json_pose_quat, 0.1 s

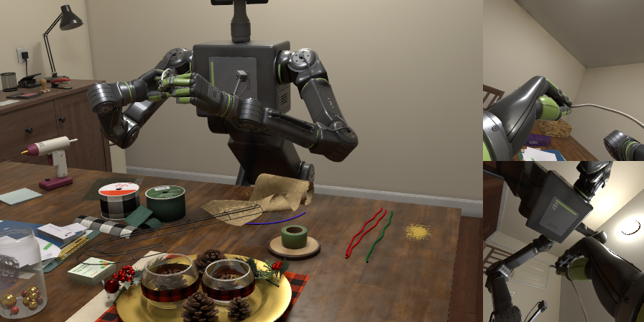R 378 -35 298, -23 97 -1, -96 -23 17, 0, tips 15 39 126, 25 51 126, 6 52 126, -10 43 56, -22 42 51. L 575 24 345, 23 -97 0, -72 -17 -67, 0, tips 15 -38 126, 24 -50 126, 6 -51 126, -10 -43 56, -22 -42 51. Camera 1802 731 580, -88 -37 -29, -38 93 -3
{"right": {"position": [0.378, -0.035, 0.298], "rotation": [0.387, -0.518, 0.487, 0.587], "gripper": 0.000, "thumb": [0.015, 0.039, 0.126], "index": [0.025, 0.051, 0.126], "middle": [0.006, 0.052, 0.126], "ring": [-0.010, 0.043, 0.056], "little": [-0.022, 0.042, 0.051]}, "left": {"position": [0.575, 0.024, 0.345], "rotation": [0.211, 0.360, -0.607, 0.677], "gripper": 0.000, "thumb": [0.015, -0.038, 0.126], "index": [0.024, -0.050, 0.126], "middle": [0.006, -0.051, 0.126], "ring": [-0.010, -0.043, 0.056], "little": [-0.022, -0.042, 0.051]}}

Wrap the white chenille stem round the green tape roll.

{"right": {"position": [0.378, -0.033, 0.297], "rotation": [0.478, -0.590, 0.390, 0.521], "thumb": [0.016, 0.053, 0.122], "index": [0.023, 0.044, 0.123], "middle": [0.005, 0.046, 0.123], "ring": [-0.011, 0.042, 0.056], "little": [-0.021, 0.041, 0.051]}, "left": {"position": [0.557, 0.026, 0.356], "rotation": [0.264, 0.407, -0.575, 0.659], "thumb": [0.016, -0.053, 0.121], "index": [0.022, -0.044, 0.124], "middle": [0.006, -0.046, 0.124], "little": [-0.021, -0.041, 0.051]}}
